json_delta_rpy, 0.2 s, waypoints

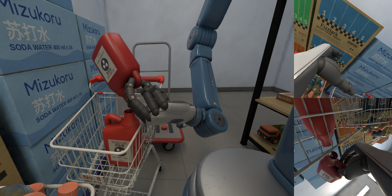R 480 -53 706, 61 -38 69, 63 76 -14, 14, tips 21 50 176, 33 88 177, 8 83 177, -14 61 79, -31 60 72. L 594 204 1005, 41 -80 -44, -88 -48 5, 136, tips 21 15 175, 30 -148 177, 6 -149 178, -18 -150 173, -40 -147 146. Camera 418 355 810, 7 -93 -35, -100 -6 -3

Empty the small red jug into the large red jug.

{"right": {"position": {"x": 0.1, "y": 0.0, "z": 0.3}, "rotation": {"roll": -0.1, "pitch": -0.1, "yaw": 0.0}, "grip": 0.00, "thumb": {"thumb_x": 2.2, "thumb_y": 28.5, "thumb_z": -11.0}, "index": {"index_x": -1.9, "index_y": -15.4, "index_z": -5.6}, "middle": {"middle_x": -0.8, "middle_y": -17.5, "middle_z": -9.4}, "ring": {"ring_x": -0.5, "ring_y": -0.3, "ring_z": 0.4}, "little": {"little_x": 0.6, "little_y": 0.0, "little_z": 0.0}}, "left": {"position": {"x": 0.0, "y": -0.2, "z": 0.1}, "rotation": {"roll": 0.1, "pitch": 0.0, "yaw": 0.0}, "index": {"index_x": 0.0, "index_y": 0.1, "index_z": 0.0}, "middle": {"middle_x": 0.0, "middle_y": 0.1, "middle_z": 0.0}}}
